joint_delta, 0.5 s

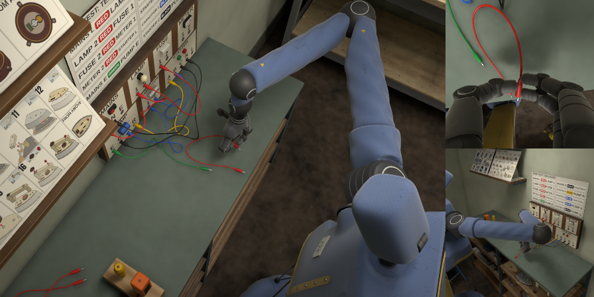R joints 111 72 -118 132 -79 0 -101, 518 -421 87, -1 1 -100, -34 -94 -1, 5, tips 0 -15 158, 15 11 160, -15 13 160. Torso joints 685. Base. Camera 353 367 1489, 12 -47 -87, -92 -37 7

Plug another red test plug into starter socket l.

R635537442482459598700495t500502499i500498499m500498499 T499 B500500500
